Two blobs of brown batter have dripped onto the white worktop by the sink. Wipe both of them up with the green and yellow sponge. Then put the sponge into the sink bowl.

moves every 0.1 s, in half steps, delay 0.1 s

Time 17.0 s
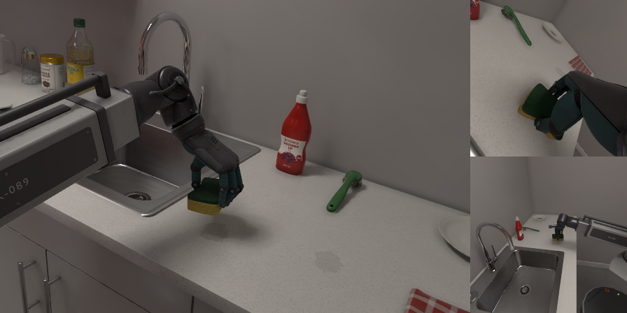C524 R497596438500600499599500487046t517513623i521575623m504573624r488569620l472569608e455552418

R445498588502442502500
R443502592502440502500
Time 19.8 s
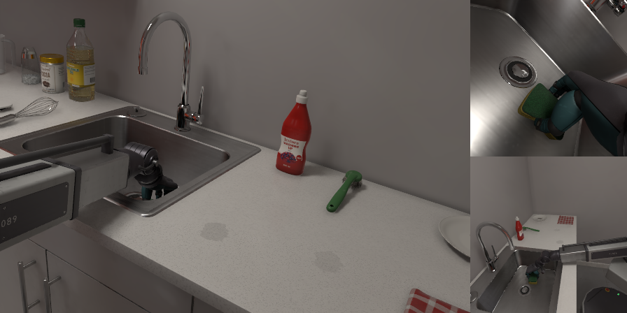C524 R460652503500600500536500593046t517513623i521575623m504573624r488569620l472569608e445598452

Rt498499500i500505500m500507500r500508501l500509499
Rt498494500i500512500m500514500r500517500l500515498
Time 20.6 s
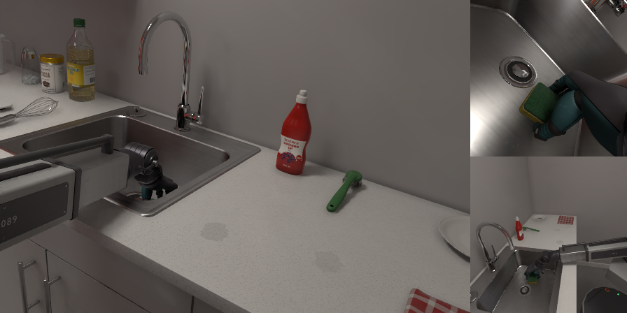C524 R460652503500600500536500593072t515504622i521591623m504591623r487591619l472591604e445598452

R502480498t500493500i500507498m500507499r500505500l500506497
R502456500t500490500i500509498m500510500r500507501l500508496
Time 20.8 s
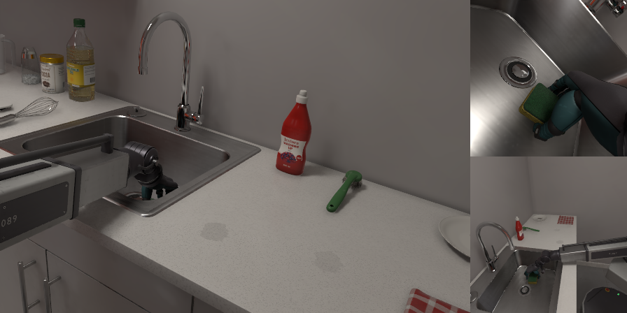C524 R460650503500600500536500593078t515501622i521594622m504594623r487594619l472594602e445596452

R502432500t500489500i500510497m500510500r500508501l500508496
R502412498m500508500r500509500
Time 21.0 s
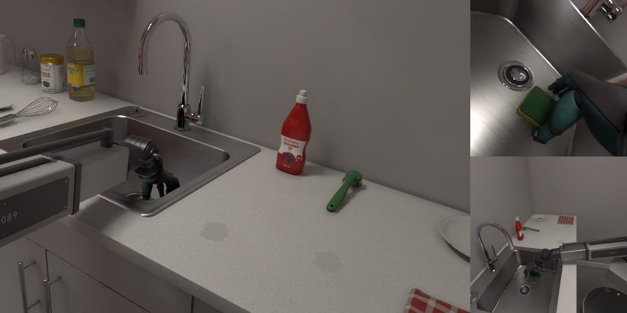C524 R460643503500600500536500593091t515494622i521600620m504601623r487599620l472599600e445590452

R500404496
R498400492
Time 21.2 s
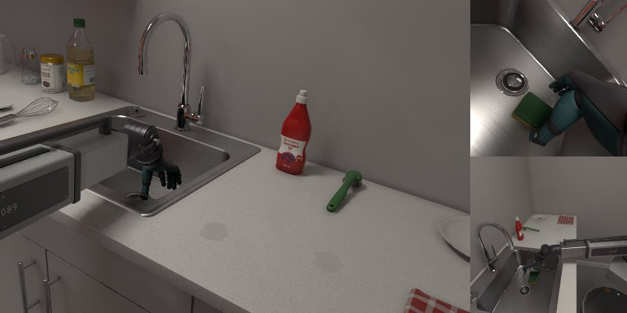C524 R460633503500600500536500593093t515490622i521603619m503605623r487604620l472601598e444582452

R496400490r500501500
R494402486
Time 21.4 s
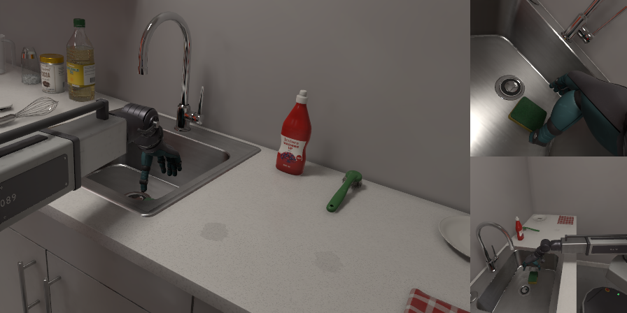C524 R459622502500600500536500593093t515490622i521604619m503605623r487605619l472602598e444573451

R492402484
R492404482
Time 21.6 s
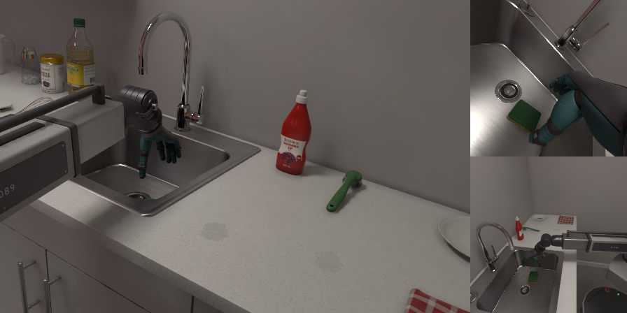C524 R458612500500600500536500593093t515490622i521604619m503605623r487605619l472602598e443564449

R492410480
R494426484
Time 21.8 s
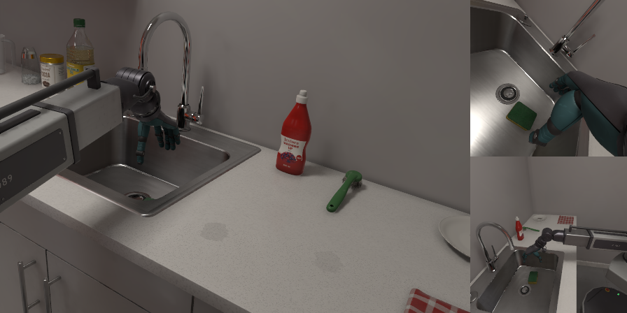C524 R457604499500600500536500593093t515490622i521604619m503605623r487605619l472602598e442560448

R496448488
R498472494
